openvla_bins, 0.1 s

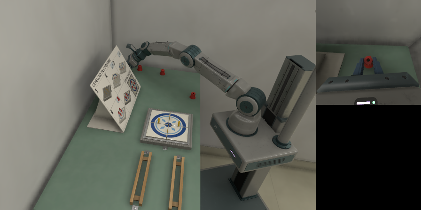R -237 -239 1662, -77 50 39, -1 -63 78, 26. Base. Camera 915, 7 -78 -62

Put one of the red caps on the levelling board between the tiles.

135 118 116 130 128 126 32 128 128 128
